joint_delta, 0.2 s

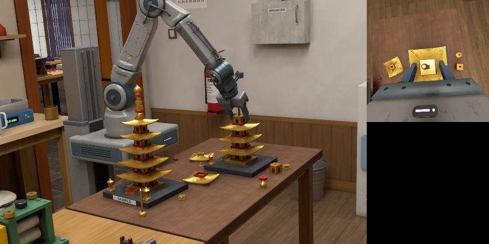R joints -11 22 8 123 50 34 69, 450 240 202, 2 51 -86, 100 -3 0, 58. Torso joints 529. Base. Camera 1373 -1442 631, -56 80 -22, 82 57 -6

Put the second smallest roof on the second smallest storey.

R495487495497489512517500 B500500500
